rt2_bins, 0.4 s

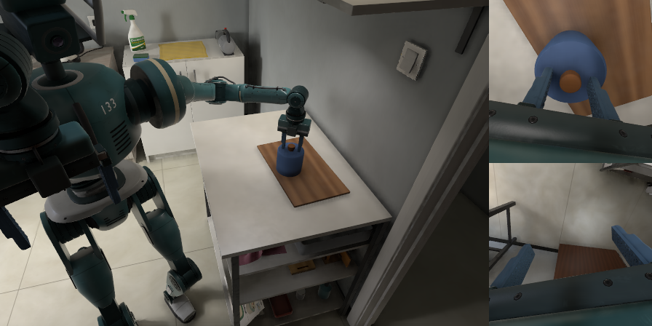R 404 -101 489, 0 0 -100, 0 100 0, 110. L 185 638 122, -1 0 -100, 87 50 0, 50. Base. Camera 768 -99 812, -58 50 -64, 65 76 0

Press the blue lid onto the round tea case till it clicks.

0 128 128 128 128 128 128 0 127 124 160 128 128 128 140 128 128 128
